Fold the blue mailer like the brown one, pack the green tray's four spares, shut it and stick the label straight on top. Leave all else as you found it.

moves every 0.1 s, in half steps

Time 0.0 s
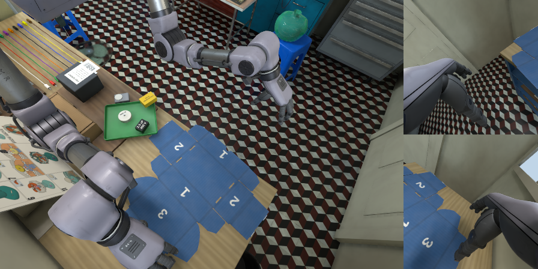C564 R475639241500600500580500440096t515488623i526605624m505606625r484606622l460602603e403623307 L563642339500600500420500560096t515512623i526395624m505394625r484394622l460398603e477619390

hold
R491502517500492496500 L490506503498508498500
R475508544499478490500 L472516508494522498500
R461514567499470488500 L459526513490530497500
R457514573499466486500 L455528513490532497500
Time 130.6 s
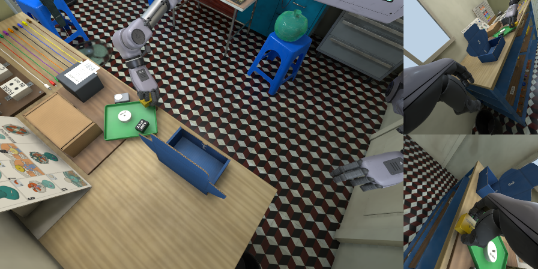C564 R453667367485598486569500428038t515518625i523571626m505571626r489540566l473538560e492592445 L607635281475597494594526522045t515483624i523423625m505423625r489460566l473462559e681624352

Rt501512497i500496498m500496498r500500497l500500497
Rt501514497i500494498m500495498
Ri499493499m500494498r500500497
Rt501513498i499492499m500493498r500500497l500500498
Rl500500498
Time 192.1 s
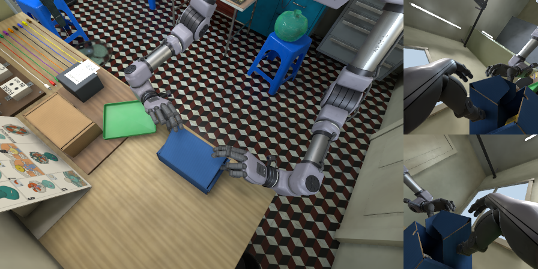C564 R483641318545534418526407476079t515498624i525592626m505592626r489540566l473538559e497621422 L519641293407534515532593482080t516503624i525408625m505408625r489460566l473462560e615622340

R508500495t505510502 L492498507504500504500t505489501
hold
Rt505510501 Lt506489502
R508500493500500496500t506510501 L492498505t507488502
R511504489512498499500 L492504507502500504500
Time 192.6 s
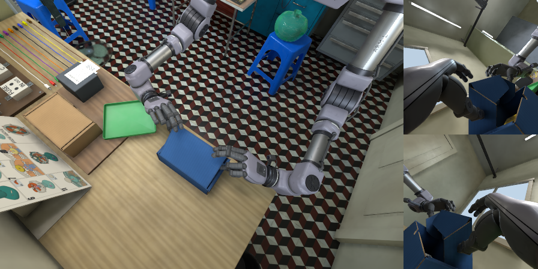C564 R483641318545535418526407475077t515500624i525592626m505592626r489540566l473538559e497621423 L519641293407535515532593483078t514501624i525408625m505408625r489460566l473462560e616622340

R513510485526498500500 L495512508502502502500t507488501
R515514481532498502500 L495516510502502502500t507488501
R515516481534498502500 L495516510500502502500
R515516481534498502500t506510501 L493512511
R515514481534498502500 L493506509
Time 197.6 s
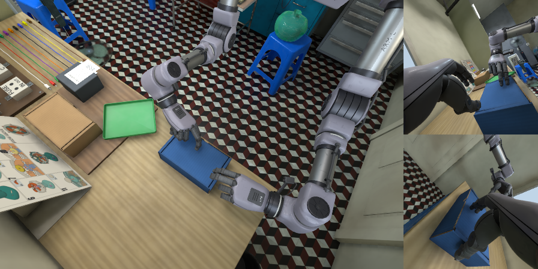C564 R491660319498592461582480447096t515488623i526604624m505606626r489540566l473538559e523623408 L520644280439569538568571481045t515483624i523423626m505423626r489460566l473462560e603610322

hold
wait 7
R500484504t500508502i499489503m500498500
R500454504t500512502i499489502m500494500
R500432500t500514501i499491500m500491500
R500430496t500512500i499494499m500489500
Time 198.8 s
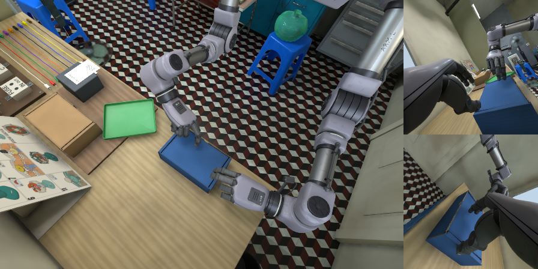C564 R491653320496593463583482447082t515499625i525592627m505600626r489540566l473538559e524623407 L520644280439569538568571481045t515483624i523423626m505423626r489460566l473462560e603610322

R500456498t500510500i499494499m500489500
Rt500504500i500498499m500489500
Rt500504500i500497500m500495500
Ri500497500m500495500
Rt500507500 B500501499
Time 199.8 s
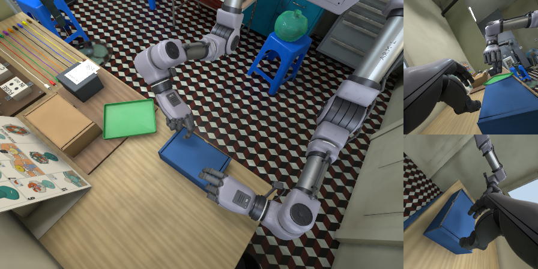C564 R484647322492593463577482439059t515510625i524584625m505584626r489540566l473538559e525622404 L509644280443569544566571474045t515483624i523423626m505423626r489460566l473462560e597610313

B524529430
B525531426
B525531427
B523528434
L502502502 B520525441
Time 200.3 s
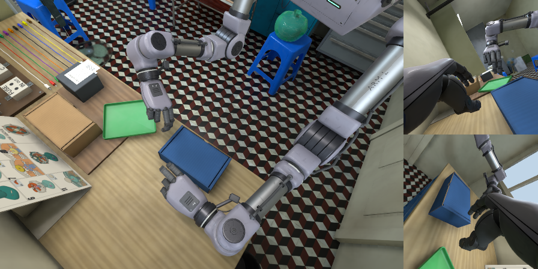C564 R469647330483593466559482421060t515509625i524584625m505584626r489540566l473538559e529622399 L482644283456569557557571458045t515483624i523423626m505423626r489460566l473462560e575610293

B516520452
B510513467
B505507483
hold
hold
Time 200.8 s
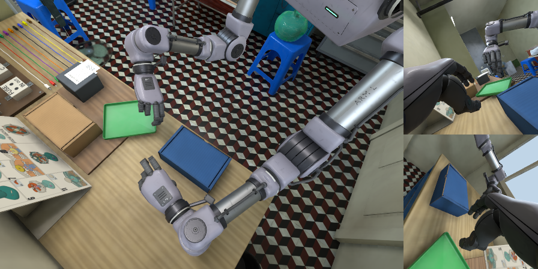C564 R463647335480593469550482415060t515509625i524585625m505584626r489540566l473538559e530622397 L471644287462569561553571453045t515483624i523423626m505423626r489460566l473462560e565610287

hold
hold
R476496528490512501500i500499500m500499500 L520500497500494500500t500499500i500501500m500501500
R452494557482524499500t500504500i500496500m500496500 L544500495500488500500t500496500i500505500m500505500
R441494578478530498500t500507500i499492500m500492500 L558504498500486500500t500495500
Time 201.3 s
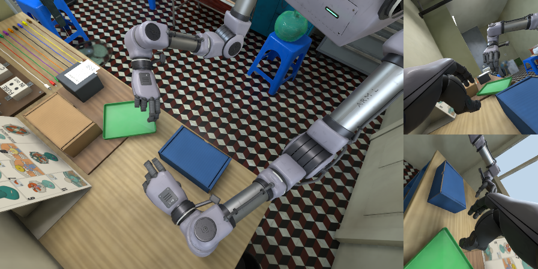C564 R458646340477591465544477413058t515510625i524583625m505583626r489540566l473538559e528624406 L475644285460570559555570455042t515482624i523425626m505425626r489460567l473462560e572614288

R443494576476530500500t500510500i499490500m500490500 L556502498500486500500t500495500i499505500m500505500
R441492572474530500500t500501500i500499500m500499500 L554498492500486500500t500496500i499506500m500506500
R443494570476530500500t501512498i500495499m500494498r500500499l500500499 L554500494502486500500t500496500i499506500
R441494572476530500500t500500499i500499500m500498500r500500501l500499500 L554502496502486500500t500496500i499506500m500506500
R441494572476530500500t500503500i500496500m500495500r500500501 L554502494500486500500t500496500i499506500m500506500
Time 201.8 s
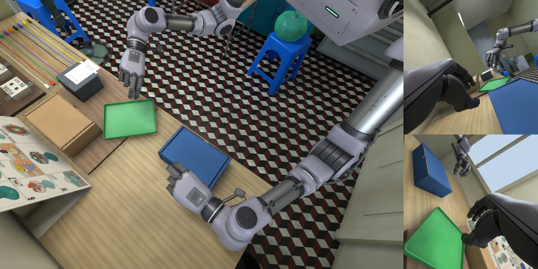C564 R442644359467582454519458411037t515522624i523574625m505573625r489540566l473538559e523623436 L489644284453570554560570462027t515475624i522434626m505433626r489460567l473462560e593621289

R443494570476530500500t500504500m500498500r500500501 L552500494500488502500t500495500i499506500m500506500
R441494570476530500500t502523495i499489498m500490497r500500497l500501498 L554500494500488502500t500495500i499506500m500506500
R443494570478530502500t500500501i500498500m500499500r500500499l500501500 L554500494502486500500t500495500i499506500m500506500
R443494570478530502500t500505500i500497500m500497500 L552500494502486500500t500495500i499506500m500506500
R443494568476530500500t499489502i500504501m500504501 L552500494500486500500t500495500i499507500m500506500
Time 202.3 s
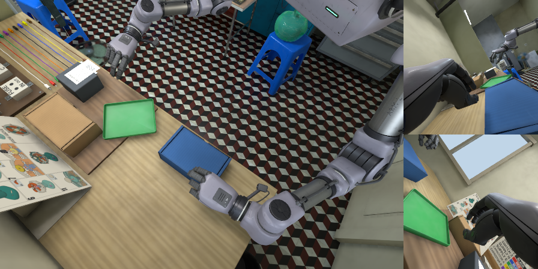C564 R428642375455573448498442419023t516530623i522568624m505568624r489540565l473538558e520615457 L502644283447569548564570470012t515469625i521442626m505442626r489460566l473462560e614620287

R443494568476530500500m500503501r500500501 L552500494500486500500t500495500i499506500m500506500
R443494568478530500500 L554500496500486500500t500495500m500505499
R445494568478530500500 L552500496500488500500t500495500i500503499
R443492568476530500500 L552500494500486502500t500495500
R442492566476530500500 L548500495500488502500t500495500
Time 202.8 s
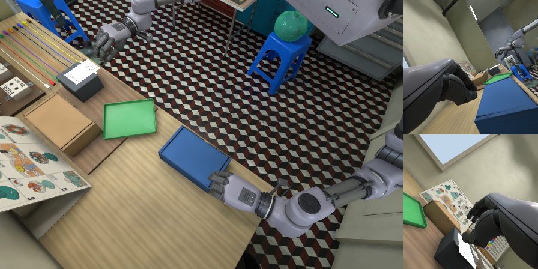C564 R412640395441562448477425438034t515523624i523571625m505571625r489540566l473538559e516607468 L516644281440569540567571478000t515462625i521449626m505449625r489460567l473462560e634612283

R440492566476530500500 L532500498500492500500t500494498i500503499m500503499r500500499l500500499
R446492562478526500500 Lt502481492i499511496m500509496r500500497l500500498
R463492541486518501500 Lt503476489i499514494m500511494l500500497
R487496513 Lt502485494i499509496m500506497r500500497
Lt501496498i500504498m500501499r500500497l500500498
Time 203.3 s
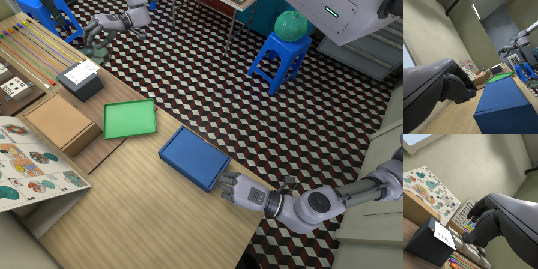C564 R400638408431554452466417455034t515523624i523571625m505571625r489540566l473538559e511604468 L520644280439569538568571481000t515457624i521449625m505453624r489460563l473462557e639609281

R502500498498500500500 Lt500499499i500501499m500499500r500500497l500500498
Lt500499499m500499500r500500497l500500498
R500500500 Lr500499498l500499498
R500506498t500501500i500499500m500498500
R498526500m500499500 Lr500499500
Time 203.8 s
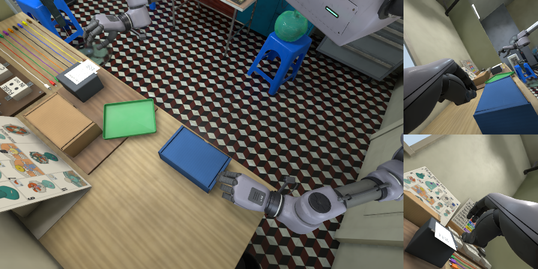C564 R401638408431554451466417455034t515523624i523571625m505571625r489540566l473538559e511604468 L520644280439569538568571481000t515459623i521448625m505451624r488459559l473462554e639609281

R496548502t501511498i500495499m500494498r500500499l500500499
R496560502500502500500t500500501i500499500m500498500r500500501l500499500 Lr500500501
R494562500t500499500r500500501
R488554495t501513497i499493499m500493498r500500499l500500499
R483540485t500501500i500500501m500499500r500500499l500500501 Lm500501500l500500501
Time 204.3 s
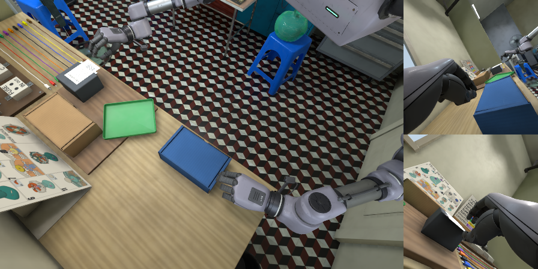C564 R399652408431554452466417456025t515528624i522568625m505567625r489540566l473537559e507608458 L520644280439569538568571481000t515459623i521448625m505451624r488459560l473461554e639609281

R478524473t500504500i500499500m500497500l500500501
R476510470t499493502i500503501m500504502l500500501
R476502470m500502501 Li500503499
R478500471
R487500481t500498500 Lt501497500
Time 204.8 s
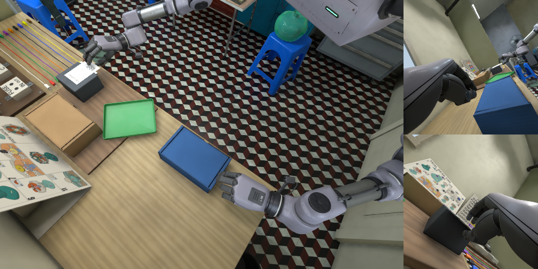C564 R393655401431554452466417456025t515527624i522568626m505567626r489540566l473537560e500608447 L520644280439569538568571481000t515459623i521449625m505451624r488459560l473461555e639609281

hold
hold
hold
Lt500497499
hold
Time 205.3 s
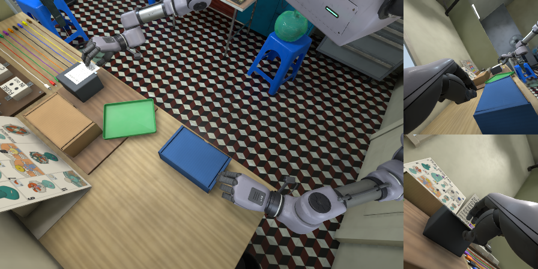C564 R392655399431554452466417456026t515526624i522568626m505567626r489540566l473537560e499607446 L520644280439569538568571481000t515459624i521448625m505451624r488459560l473461555e639609281

R498500502
hold
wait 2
Rt500502500i500497500m500498500
Rt500505500i499494500m500494500
hold
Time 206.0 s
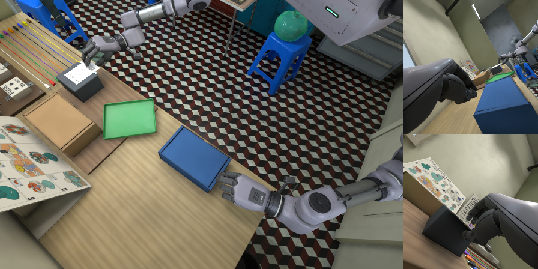C564 R392655400431554452466417456022t515528624i522565626m505565626r489540566l473537560e499607446 L520644280439569538568571481000t515459624i521448625m505451624r488459560l473461555e639609281

Rt500504500i499494500m500494500
Rt500504500i499494500m500494500
Rt500504500i499494500m500494500
Rt500504500i499493499m500494499
Rt500504500i499493499m500494499
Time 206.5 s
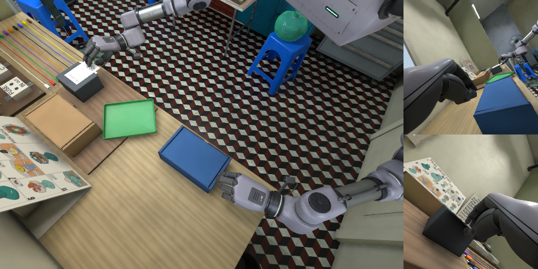C564 R392655400431554452466417456008t515534624i521557626m505556626r489540566l473537560e499607446 L520644280439569538568571481000t515459624i521448625m505451624r488459560l473461555e639609281

Rt500504500i500497500m500495500
Rt500501500m500499500
Rt501506498i500497499m500499499l500500499
Rt501511496i500494497m500496497r500500497l500500497
Rt501514495i499492496m500494496
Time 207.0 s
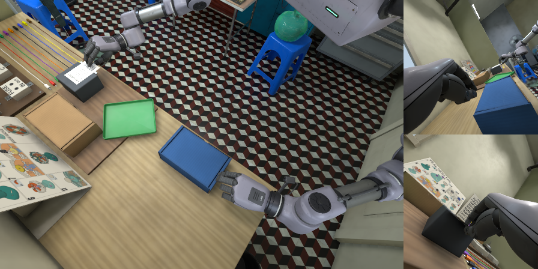C564 R392655400431554452466417456000t515538624i521554626m505553625r489540564l473538558e499607446 L520644280439569538568571481000t515459624i521448625m505451624r488459560l473461555e639609281

Rt501512496r500500497
Rt501510497i499492497m500493496r500500497l500500498
R502504502t501509497l500500498
Rr500500497l500500498
Rr500501497l500500498
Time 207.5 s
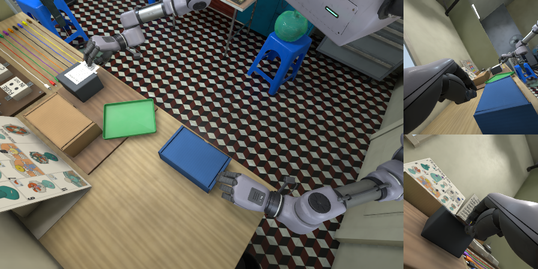C564 R392655400430553452467417456000t515540623i521554625m505553625r489540560l473537555e499607447 L520644280439569538568571481000t515459624i521448625m505451624r488459560l473461555e639609281

R502500502
R502494502r500501498l500501498
R502480502
R500464502r500501498l500501498
R502446502t501510497m500495498
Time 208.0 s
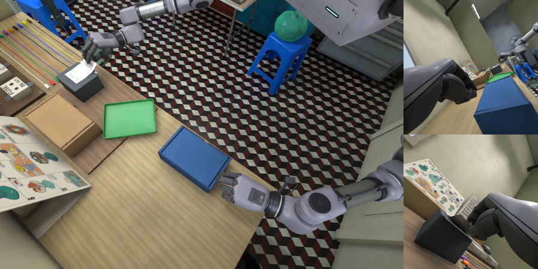C564 R392649400431554452466417456000t515540623i521552624m505550623r488542556l473539552e502608450 L520644280439569538568571481000t515459624i521448625m505451624r488459560l473461555e639609281

R504432500r500501499l500501499
R515424487500494500500
R528432474498486500500
R551458456498476500500
R570484439498468500500 Lt500498499
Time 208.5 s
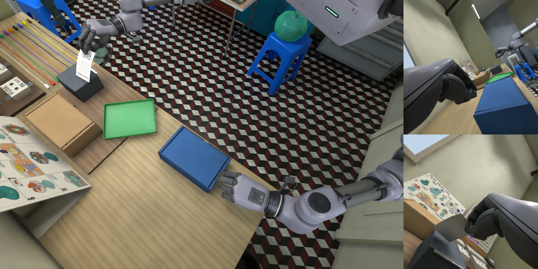C564 R398635395435554446470417453000t515540623i521552625m505551624r488542556l472539551e508607460 L520644280439569538568571481000t515459624i521448625m505451624r488459560l473461555e639609281

R579500430498464500500
R577504430496464498500
R577504430496464498500
R575504433496464500500 Lt500497499
R575504433498464500500
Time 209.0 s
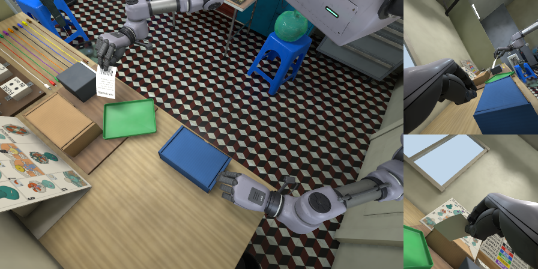C564 R421635374458552426487416448000t515540623i521552625m505551624r488542556l472539551e513612457 L520644280439569538568571481000t515459624i521449625m505451624r488459560l473461555e639609281

R575504433498464498500
R577504430498462498500
R575504431498464500500
R575504431498464500500
R575504431496464498500
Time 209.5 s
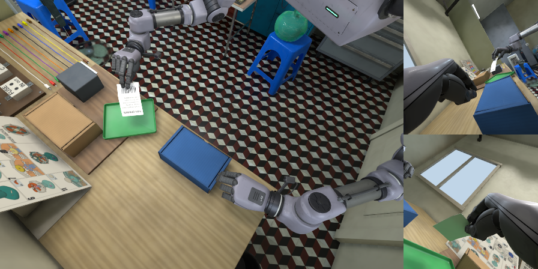C564 R440636357481551416502415448000t515540623i521552625m505551624r488542556l472539551e517618446 L520644280439569538568571481000t515459624i521449625m505451624r488459560l473461555e639609281

R575502431496464498500
R575502431498464498500
R575504429498462500500
R575504427498462500500
R575504429498464500500
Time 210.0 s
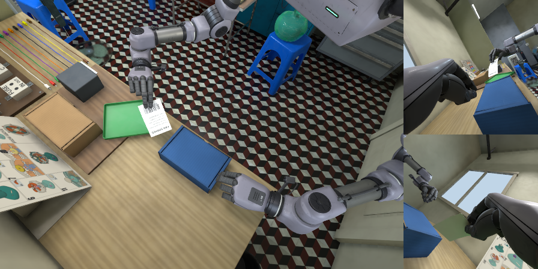C564 R463637337512549413520413454000t515540623i521552625m505551624r488542556l472539551e519622429 L520644280439569538568571481000t515459624i521449625m505451624r488459560l473461555e639609281

R577502428498464498500
R575504429498464498500
R575502427498464500500
R575502427498464500500
R575502429498464498500
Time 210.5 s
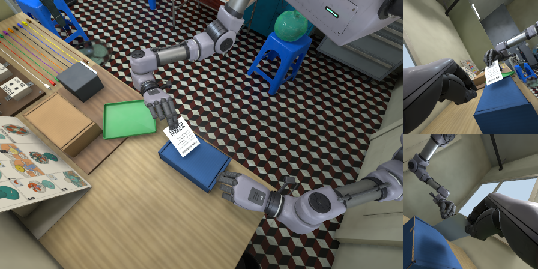C564 R484638318540546421532412465000t515540623i521552625m505551624r488542556l472539551e521622406 L520644280439569538568571481000t515459624i521449625m505451624r488459560l473461555e639609281

R575504429498464498500
R572502433498466500500
R545500457500478500500
R517500485
L500502502
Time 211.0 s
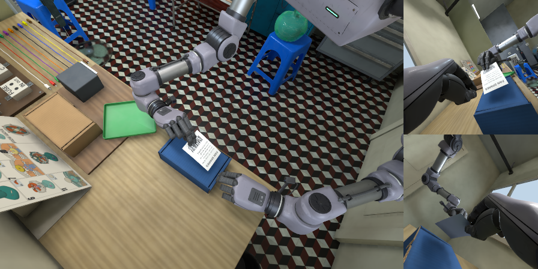C564 R497638307554545430538412473000t515540623i521552625m505551624r488542556l472539551e521617390 L520644280439569538568571481000t515459624i521449625m505451624r488459560l473461555e639609281

hold
R498502500498500502500 L500500500
R492516503494500504500 L496504506
R484530507492500505500 L493508515
R481536509490498507500 L493510519
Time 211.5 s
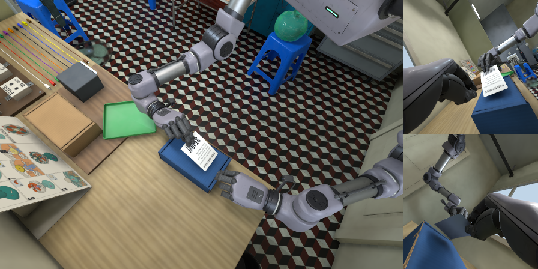C564 R495642308554544428540412476000t515540623i521552625m505551624r488542556l472539551e518616390 L519645282439569538568571481000t515459624i521449625m505451624r488459560l473461555e638610283

R482536507492498507500 L493510517
R484538507497500508500 L493510517
R488538507503500508500 L491510517
R490532507505500508500 L493510519
R494526502504500506500 L493510517
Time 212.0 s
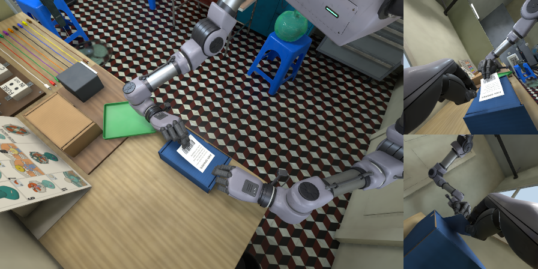C564 R491651310551546428546414478000t515540623i521552625m505551624r488542556l472539551e509610389 L518648287439569538568571481000t515459624i521449625m505451624r488459560l473461555e636614289

R496524502506500506500 L493510517
R496522502506500506500 L493510519
R498514502 L493510519
L493510519
R500502500500500502500 L493510517
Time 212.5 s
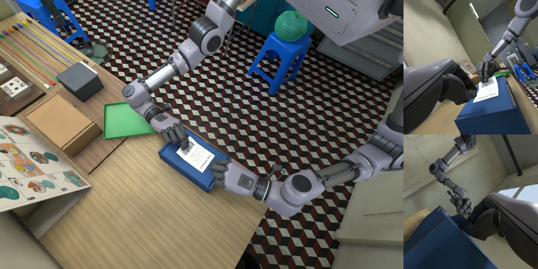C564 R491655310550550429548416475000t515540623i521552625m505550624r488542556l472539551e507608387 L516650291439569538568571481000t515459624i521449625m505451624r488459560l473461555e634618295

L493510517
L495506510
hold
hold
L481504513
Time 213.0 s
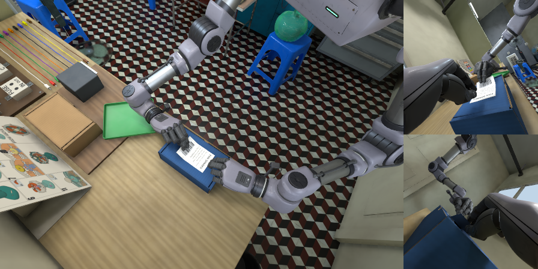C564 R491655310549550429549417475000t515540623i521552625m505550624r488542556l472539551e507608387 L515651293439570538568570481000t515459624i521449625m505451624r488459560l473461555e633620299

L462510527
L460518529
L477524516
L494526504500500500500
L498522502
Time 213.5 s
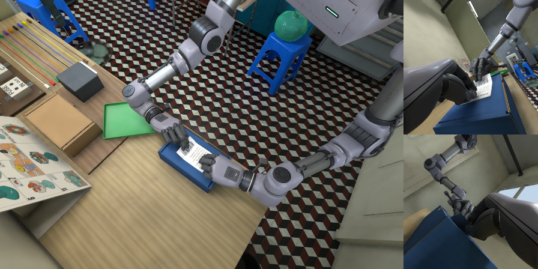C564 R491655310549550429549417475000t515540623i521552625m505550624r488542556l472539551e507608387 L508657298439569539568571481000t515458623i521448625m505451625r488459560l473461555e624625307

L489500509
L477482516t502484494i499512496m500508496
L468488524t505468483i498520491m500515490r500500499l500500499
R498498500 L467504522t504473487i499516493m500512493r500499497l500499498
Rt501511496i500494498r500501500l500501499 L479520514t502483492i499511495m500506496
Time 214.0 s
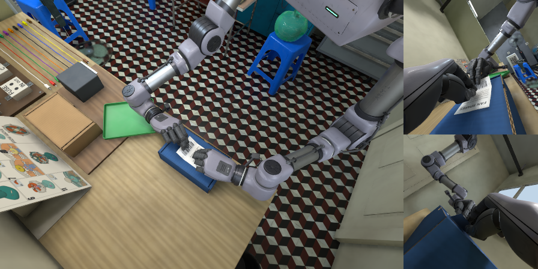C564 R491655310549550429549417475000t515540624i521552624m505550624r488542556l472539551e507608387 L503656302439569539568571481000t515455623i521449626m505454623r488459559l473461554e618627313

L492524505t501493496i499506497m500502499r500499497l500499498
L500516500t500502499i500502499m500498501r500499498l500499498
Lt500499499i499507498m500501500
Lr500501502l500501501
R500500500 Lt500498500r500502504l500502503
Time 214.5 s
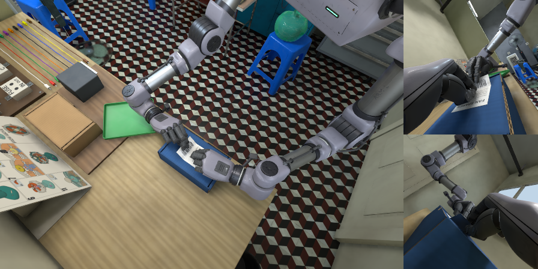C564 R491655310549550429549417475000t515540624i521551625m505551624r488543556l472540550e507608387 L502657303438569539568571481000t515456622i521448626m505451624r488458557l472460552e617627314

Rt500508497i500496498m500496498 Lr500502505l500502504
Rt500503499i500499499m500499499 L500512500r500501504
R502498500t500499500i500501500m500501500 L500514500t500497500i499508497l500500502
R502498498
R502498498t500499500i500501500m500501500 L500516502r500500501
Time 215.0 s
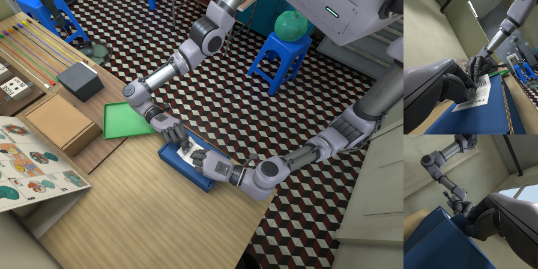C564 R491655310549550429549417475000t515539623i521552625m505552624r488543556l472540550e507609388 L502658302438569539567571481000t515454622i521447626m505450624r489460562l473462556e617627314

R502498498t500498500i500501500m500501500
R504498500t500496500i500503500m500503500
R502498500t500492500i501507500m500507500r500499503l500499503
R502498500t500490501i501507501m500507501r500498506l501498505
Rt500490502i501506501r500497507l501497506
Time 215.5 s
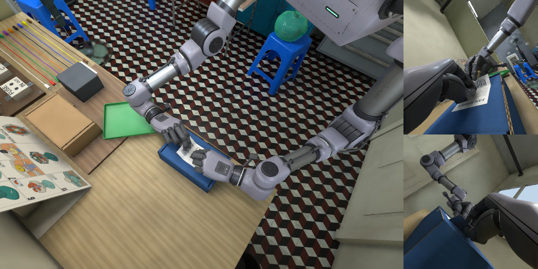C564 R491654309549550429549417475012t515533623i522559625m505559625r488542560l473539554e509609388 L502658302438569539567571481000t515454623i521447626m505450624r489460563l473462556e617627314

Rt499492502m500503501r500498506l500499505
Rr500499504l500500504
Rt499494501
R500502502r500500502
R492500507t499495501r500500501
